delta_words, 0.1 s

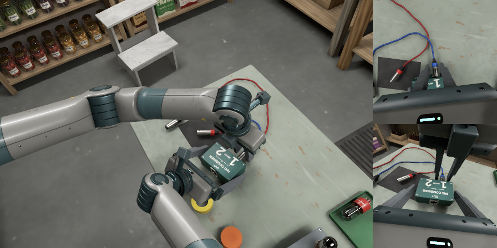R 10 738 387, 58 60 55, 69 0 -72, 128. L 77 734 418, 14 98 11, 69 -2 -72, 34. Camera 770, -10 81 58, 99 12 0

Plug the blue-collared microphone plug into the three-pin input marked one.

R left 19 up 36 near 18 tipaway 0 open 1 L left 2 up 45 near 2 tipaway 0
